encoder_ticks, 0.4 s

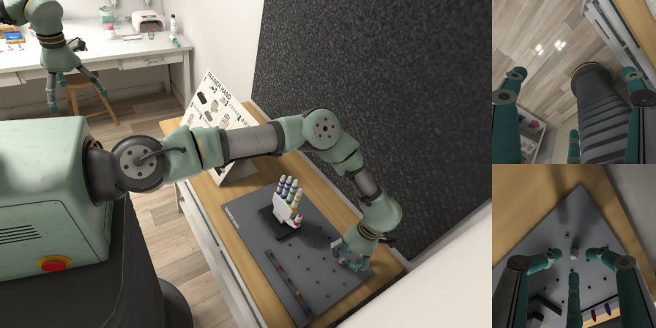R joints 127 80 100 68 46 60 -100, -74 -757 62, 0 0 -100, -60 80 0, 41, tips 0 -29 146, 25 14 147, -25 14 146. L joints 111 10 -96 87 -104 107 -49, 482 -13 336, 0 0 -100, 0 -100 0, 142, tips 0 82 147, 71 -41 147, -71 -41 147. Torso joints 401. Base. Camera -326 -276 820, 65 -26 -71, -27 -96 11
3489,2955,3182,2823,2574,2733,908,41,0,-29,146,25,14,147,-25,14,146,3308,2165,950,3042,868,3268,1496,142,0,82,147,71,-41,147,-71,-41,147,401,0,0,2048

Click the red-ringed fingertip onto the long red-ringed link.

3490,2967,3200,2813,2563,2715,923,37,0,-25,146,21,12,147,-22,12,146,3308,2165,950,3042,868,3268,1496,142,0,82,147,71,-41,147,-71,-41,147,401,0,0,2048
